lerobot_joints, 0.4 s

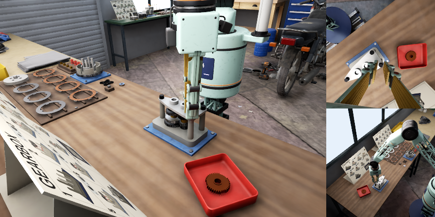R joints -27 38 111 0 31 -110, 670 329 949, 0 0 -100, 68 73 0, 22. Torso joints 159. Base. Camera 1080 636 1245, -61 -61 -50, -69 72 -3
{"j1.pos": -27.1, "j2.pos": 38.5, "j3.pos": 110.6, "j4.pos": 0.5, "j5.pos": 30.8, "j6.pos": -110.4, "grip.pos": 12, "t1.pos": 158.7, "forward.pos": 0.0, "left.pos": 0.0, "turn_left.pos": 0.0}

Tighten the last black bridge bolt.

{"j1.pos": -27.1, "j2.pos": 38.5, "j3.pos": 110.4, "j4.pos": 0.4, "j5.pos": 31.2, "j6.pos": -149.8, "grip.pos": 12, "t1.pos": 158.7, "forward.pos": 0.0, "left.pos": 0.0, "turn_left.pos": 0.0}
